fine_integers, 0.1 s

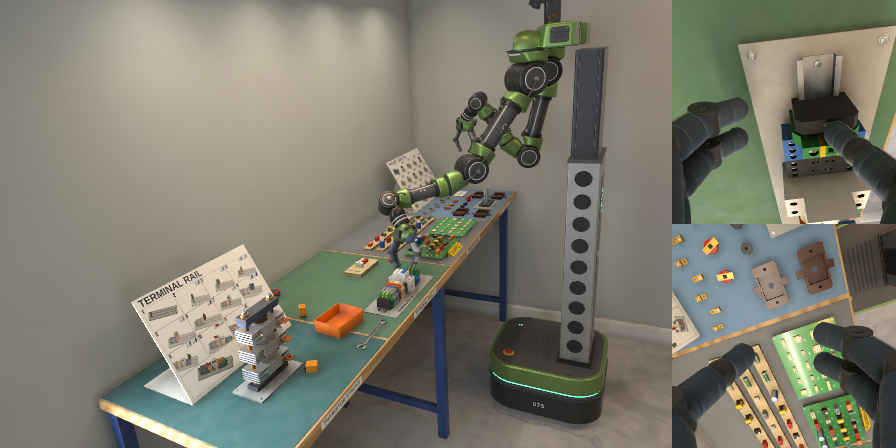R 425 -161 330, 0 0 -100, -97 26 0, 40, tips 0 -29 146, 12 28 147, -12 28 147. L 411 648 56, -4 20 -98, -98 19 8, 52, tips 0 37 145, 12 -33 147, -12 -33 147. Base. Camera -294 2187 779, 51 -80 -31, -85 -51 -10
42524,-16115,32994,-19120,24911,62,4034,0,-2919,14585,1152,2846,14687,-1152,2806,14656,41121,64824,5641,-19152,23495,2795,5240,0,3692,14485,1151,-3266,14664,-1152,-3251,14652,0,0,0

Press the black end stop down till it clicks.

44586,-15606,31303,-19096,24992,-48,4092,0,-2946,14589,1151,2881,14694,-1152,2883,14704,41095,64868,6044,-19128,23382,2087,3614,0,3064,14661,1152,-3284,14660,-1152,-3289,14657,-1,1,-1
